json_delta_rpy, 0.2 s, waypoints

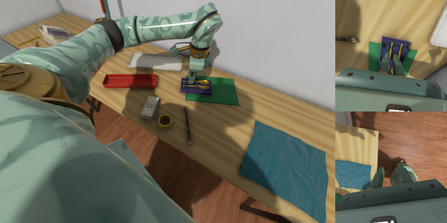R 402 -417 175, -1 0 -100, -81 -58 0, 40. L 594 253 55, -1 1 -100, 80 60 0, 10. Base. Camera 254 49 422, 36 37 -86, 72 -69 0

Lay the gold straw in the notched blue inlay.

{"right": {"position": {"x": -0.2, "y": 0.2, "z": 0.2}}, "left": {"position": {"x": -12.7, "y": 24.6, "z": 22.0}, "rotation": {"roll": -0.4, "pitch": 0.4, "yaw": -6.3}, "grip": 0.22}, "base": {"forward": 0.0, "left": -0.3, "turn_left": 0.0}}
